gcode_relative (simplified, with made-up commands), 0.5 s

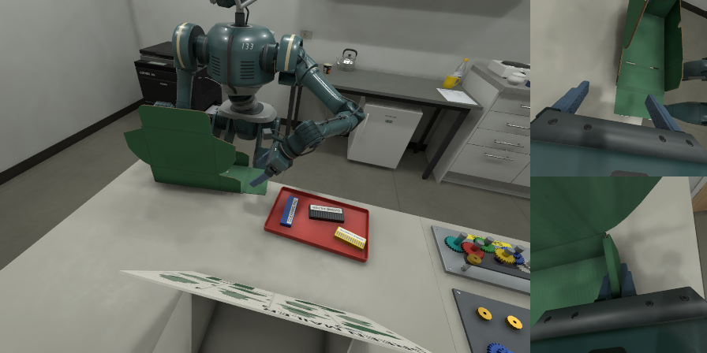R 475 -153 827, 53 7 -84, 12 -99 -1, 9. L 475 213 909, 4 -65 -76, -100 -9 2, 100. Base. Camera 1065 364 1387, -76 -16 -63, -25 97 6

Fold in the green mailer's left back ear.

T1 G91 G1 X0.0 Y0.0 Z0.0 A0.0 B0.0 C0.0 S0.0
T2 G91 G1 X-29.9 Y-55.8 Z-55.4 A10.4 B0.9 C1.3 S99.7
